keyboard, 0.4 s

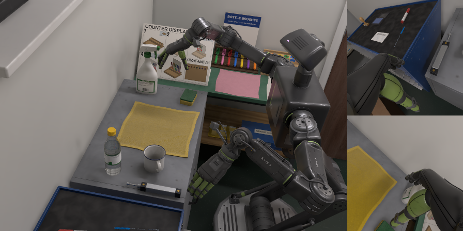R 58 928 1521, 0 100 0, -100 0 3, 96, tips 15 -12 123, 21 106 124, 4 106 125, -13 107 122, -28 104 102. L 168 1039 942, -10 98 18, 75 -5 66, 96, tips 15 12 123, 21 -106 124, 4 -106 125, -13 -107 122, -28 -104 102. Camera 1171, 4 62 78, 100 -6 0

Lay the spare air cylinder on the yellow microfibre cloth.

L> a12 r9 w13 k4 q1 j2
